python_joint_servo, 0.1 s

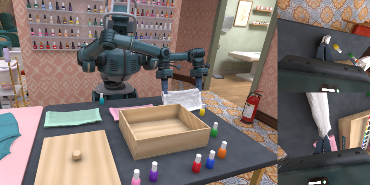R joints 119 -15 -103 81 -76 76 3, 395 164 106, 30 0 -95, 95 0 30, 4. L joints 124 88 -109 121 -91 88 -57, 393 392 107, 29 1 -96, 96 0 29, 4. Torso joints 253. Base. Camera 1228 -307 457, -87 33 -36, 33 94 6
right.servo_j([2.076, -0.261, -1.796, 1.418, -1.333, 1.327, 0.060])
right.gripper.move(0.004)
left.servo_j([2.171, 1.536, -1.910, 2.119, -1.588, 1.537, -0.991])
left.gripper.move(0.004)
torso.move(0.253)
base.move(0.000, 0.000, 0.000)

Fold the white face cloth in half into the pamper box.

right.servo_j([2.091, -0.247, -1.764, 1.326, -1.298, 1.388, -0.044])
right.gripper.move(0.001)
left.servo_j([2.186, 1.438, -1.867, 2.010, -1.518, 1.583, -1.004])
left.gripper.move(0.001)
